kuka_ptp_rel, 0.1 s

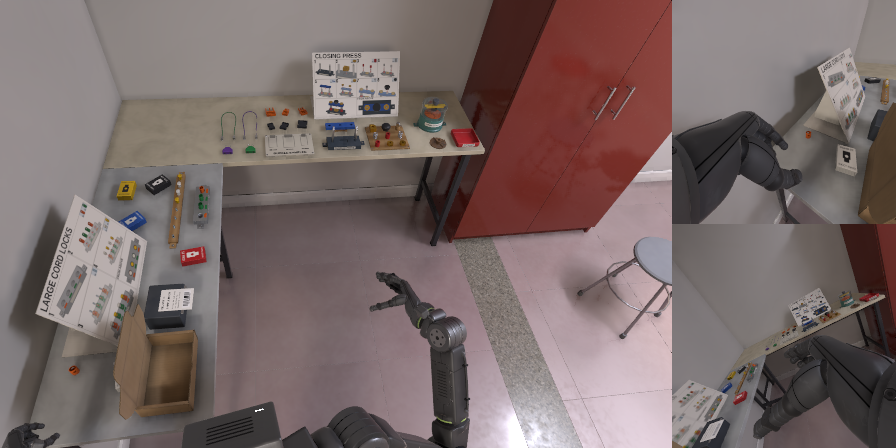R joints -29 34 72 128 90 -64 55, 346 -460 366, 66 68 -32, 71 -70 1, 81, tips 13 -10 103, 18 89 104, 3 90 105, -11 90 102, -24 88 86. L joints -11 59 14 128 48 -63 73, 472 330 231, 31 -49 -81, -85 -53 0, 19, tips 13 -17 105, 13 -61 106, 6 -36 62, -8 -34 55, -18 -33 49. Torso joints 794. Base. Camera -60 -22 1309, 52 -38 -77, -52 -85 6

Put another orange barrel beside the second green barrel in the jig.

L: GRIP(19.2)
SET_base({forward 2.5, left 3.3, turn_left -0.11})
